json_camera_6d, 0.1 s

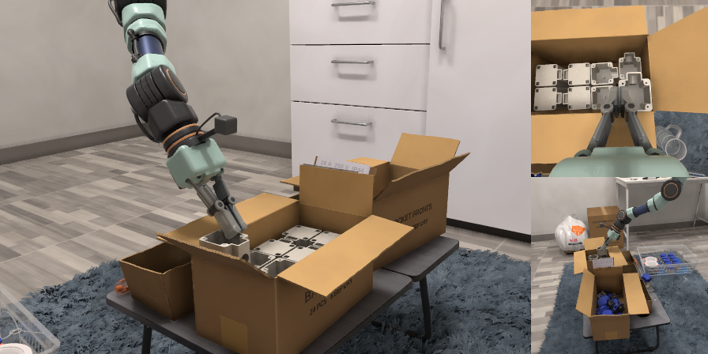R -48 72 777, 51 85 -15, -61 23 -76, 1. Base. Camera 696, -3 -96 -27
{"arm": {"position": [-0.048, 0.072, 0.777], "rotation": [0.610, -0.476, -0.634, -0.608, 0.232, -0.759], "gripper": 0.001}, "base": [0.000, 0.000, 0.000]}

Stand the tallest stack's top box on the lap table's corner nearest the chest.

{"arm": {"position": [-0.048, 0.037, 0.768], "rotation": [0.608, -0.478, -0.634, -0.608, 0.233, -0.759], "gripper": 0.000}, "base": [0.000, 0.000, 0.000]}
